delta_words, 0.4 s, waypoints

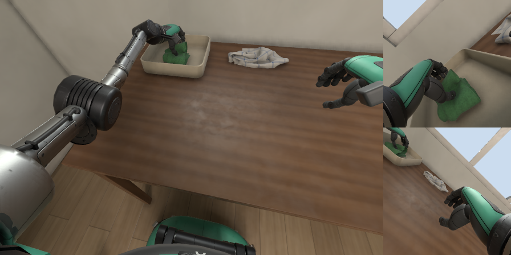R 313 276 283, 1 94 34, 2 -34 94, 40, tips 15 20 124, 21 74 126, 4 74 125, -13 75 121, -28 77 109. L -71 374 698, 18 91 37, -41 41 -82, 47, tips 15 -16 124, 21 -78 125, 4 -78 125, -13 -78 122, -28 -80 109. Base. Head 12 45. Camera 1231, -3 82 57, 100 4 0

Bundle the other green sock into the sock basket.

R down 1 tipaway 0 open 1t500499500m500501500l500500500 L left 1 up 28 near 4 tipaway 0 open 1t500501501i500500500m501501500r500500500l500500500 B500500500
